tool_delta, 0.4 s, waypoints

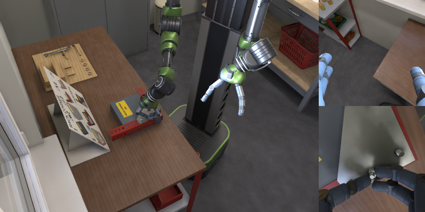R -4 1165 967, 0 100 -1, 100 0 6, 2, tips 0 -10 129, 12 13 131, -12 7 130. L 271 817 752, -27 77 -58, -85 11 52, 126, tips 0 75 145, 12 -74 147, -12 -74 147. Base. Camera 1229, 3 74 67, 100 -4 0

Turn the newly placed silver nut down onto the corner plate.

R502495501500500610498t500508495i500491496m500496498 L500500500 B500500500
